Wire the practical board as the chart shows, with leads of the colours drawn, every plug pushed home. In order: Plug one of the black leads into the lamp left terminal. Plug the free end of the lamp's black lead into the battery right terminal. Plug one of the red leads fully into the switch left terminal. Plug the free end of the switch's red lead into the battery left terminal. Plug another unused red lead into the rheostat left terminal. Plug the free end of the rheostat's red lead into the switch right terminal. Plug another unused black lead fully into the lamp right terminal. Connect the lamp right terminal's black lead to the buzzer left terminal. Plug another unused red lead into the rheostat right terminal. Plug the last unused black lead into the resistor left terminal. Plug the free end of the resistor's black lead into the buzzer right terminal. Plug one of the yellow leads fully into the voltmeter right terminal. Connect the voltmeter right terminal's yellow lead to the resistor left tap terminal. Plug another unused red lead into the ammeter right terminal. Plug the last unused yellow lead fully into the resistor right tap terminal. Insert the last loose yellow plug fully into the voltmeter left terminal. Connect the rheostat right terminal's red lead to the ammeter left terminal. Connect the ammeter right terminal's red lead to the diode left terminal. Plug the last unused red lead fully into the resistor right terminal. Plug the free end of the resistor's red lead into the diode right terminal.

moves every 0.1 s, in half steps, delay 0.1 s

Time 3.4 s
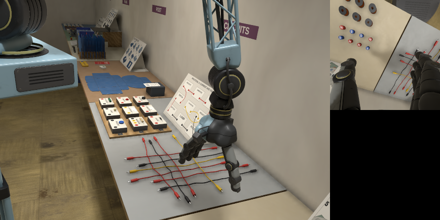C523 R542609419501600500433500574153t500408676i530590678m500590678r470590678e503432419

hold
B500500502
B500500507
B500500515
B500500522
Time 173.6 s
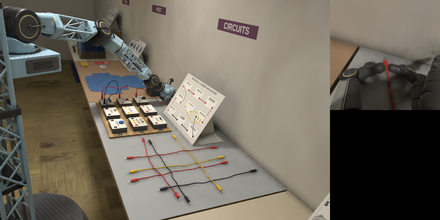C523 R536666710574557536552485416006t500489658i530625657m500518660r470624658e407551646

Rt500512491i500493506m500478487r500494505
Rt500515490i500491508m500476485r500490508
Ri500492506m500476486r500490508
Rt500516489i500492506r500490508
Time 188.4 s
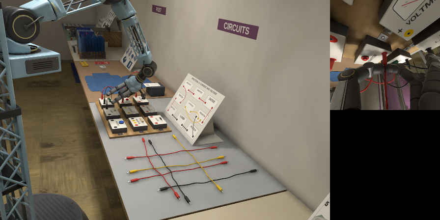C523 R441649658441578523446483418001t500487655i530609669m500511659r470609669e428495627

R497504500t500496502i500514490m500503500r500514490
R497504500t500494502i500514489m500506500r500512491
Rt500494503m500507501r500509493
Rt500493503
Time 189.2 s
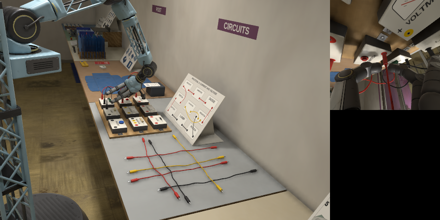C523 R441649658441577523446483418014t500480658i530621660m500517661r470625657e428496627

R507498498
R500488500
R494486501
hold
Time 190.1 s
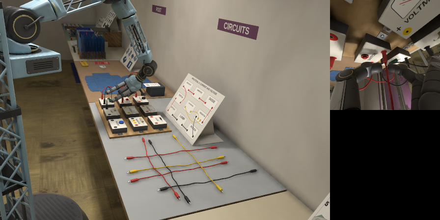C523 R441648658441577523446483418013t500481658i530621660m500517660r470625657e428494626

Rm500495500
Rt500504500m500495500
Rt500504500m500495500
Rt500504500m500495500
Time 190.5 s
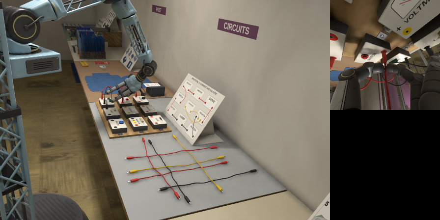C523 R441648658441577523446483418002t500486658i530620661m500511661r470625657e428494626

Rt500504500m500499500
Rt500505499m500499499
R500506500t500504497i500503497m500492496r500499501
R498512499t500509493i500500499m500482489r500496504
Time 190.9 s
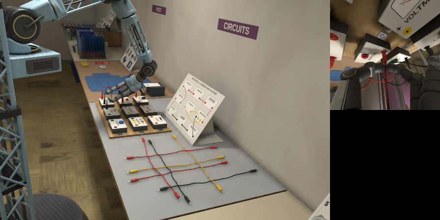C523 R441648658441577523446483418001t500488659i530620661m500512661r470625657e428494626

R497518500t500514489i500497503m500473482r500492507
R496522499i500495504m500474484r500491507
R496526499i500495504m500474484r500492507
R497522500i500494504m500473483r500492506
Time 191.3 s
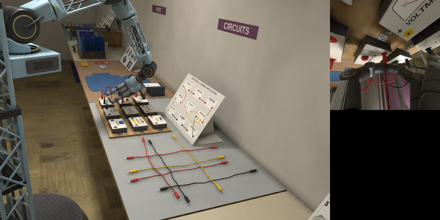C523 R441649658441577523446483418000t500488657i530614666m500512660r470615665e428496627

R497522500t500515490i500495504m500472482r500492505
Ri500496503r500492505
Rt500515491i500495503r500494504
Ri500497502m500472483r500493504
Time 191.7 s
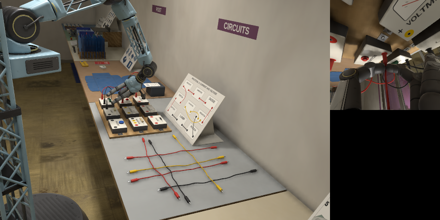C523 R441649659441577523446483418000t500489657i530609670m500512660r470606671e428496627

Ri500499500
R497516497t500509497i500503498m500478490r500499500
R497508497t500487512i500510493m500503508r500511493
R496504499t500461519i500513490m500534517r500516489
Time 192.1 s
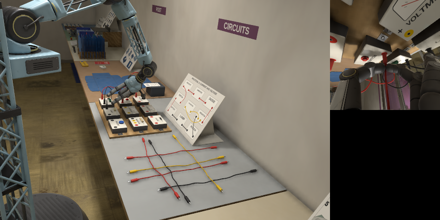C523 R441649658441578523446483418000t500487659i530610669m500511661r470604672e428495626

Rt500460517i500511492m500548517r500516489
Rt500448514i500509492m500545509r500514489
Rt500471503i500506494m500523502
Rt500482501i500504496m500508500
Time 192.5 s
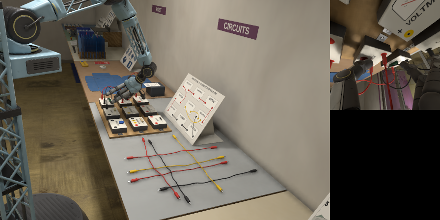C523 R440650658441577523446483418085t500452676i530622659m500559678r470623659e428495626

Rt500483498m500501500
R509500508t500480497
R513492503t500476497
R518482500t500473498
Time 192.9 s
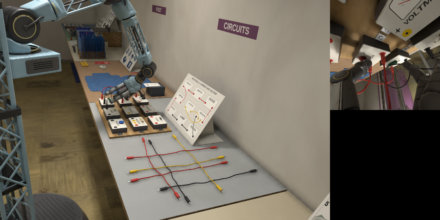C523 R441649657440577522446482418089t500449675i530624657m500560678r470624657e428495626

R524474499t500474498
R528466494t500486499
R530458489500500497500t500504501
R527458489499502492500t500510502
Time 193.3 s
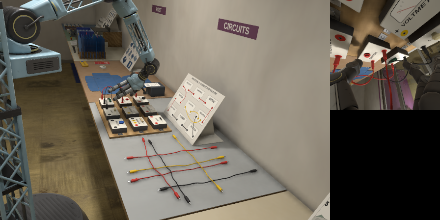C523 R446642656441578523446483418110t500428674i530624657m500560678r470624657e428490624

R516464493497502487500e473456501
R501470498498502480500t500505501e457448508
R492474501498502475500
R483476502496502471500
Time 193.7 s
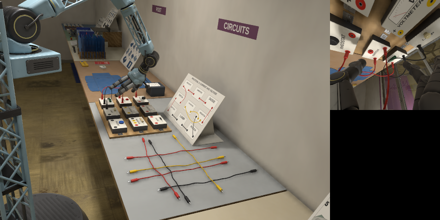C523 R448636655453585523442490419101t500436675i530624657m500560678r470624657e421480625

R480478502495502468500
R479480503494502466500
R479480503494502466500
R481480505497502466500
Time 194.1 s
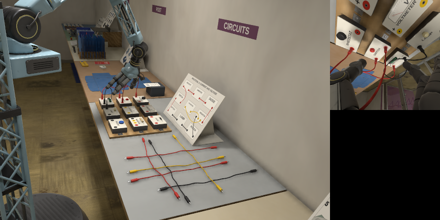C523 R444631656474594521440501420101t500436675i530624657m500560678r470624657e406467626

R481480505497502466500
R479472503496502471500
R479464503495502475500
R483450504495502481500
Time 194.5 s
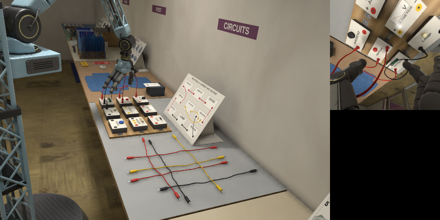C523 R441626657495598519440512421101t500437675i530624657m500560678r470624657e393456625

R487434503497502487500
R490420502499500492500
R490412502
R489414504
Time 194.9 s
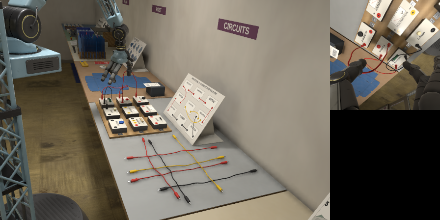C523 R438610657502598518440516421101t500437675i530624657m500560678r470624657e380445620

R492424504499500502500
R495442503
R497460503
R499478502
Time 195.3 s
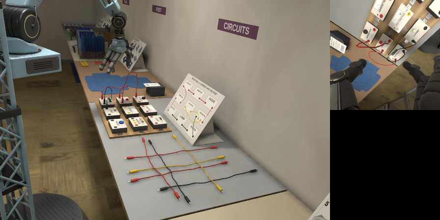C523 R437597658501598518440515421101t500437675i530624657m500560678r470624657e371438615

hold
hold
hold
hold
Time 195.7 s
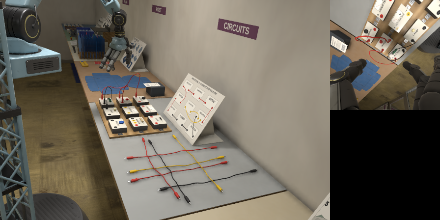C523 R437596658501598518440515421101t500437675i530624657m500560678r470624657e371438615

hold
hold
hold
hold
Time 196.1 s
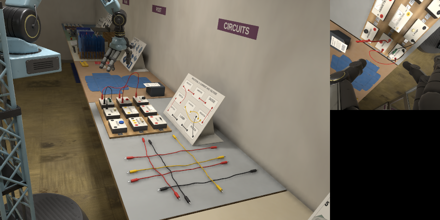C523 R437596658501598518440515421101t500437675i530624657m500560678r470624657e371438615

hold
R510502490497500497500t500502500m500496500
R523508478495498493500t500506500m500493500
R543516460489494488500t500509500m500490500
R561522444484492484500t500511501m500489500
R577526432480492481500m500489495
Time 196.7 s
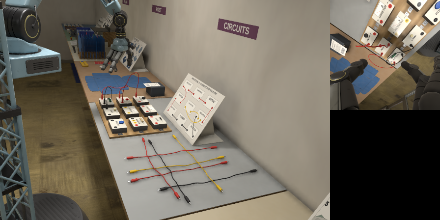C523 R444598652506599512443514419087t500442675i530624657m500553678r470624657e372441618

R589528420478492477500t500507500m500488489
R594528414475490477500t500507497m500489485
R595524413475490477500t500508492m500490487
R595516413475490477500t500510487m500491492
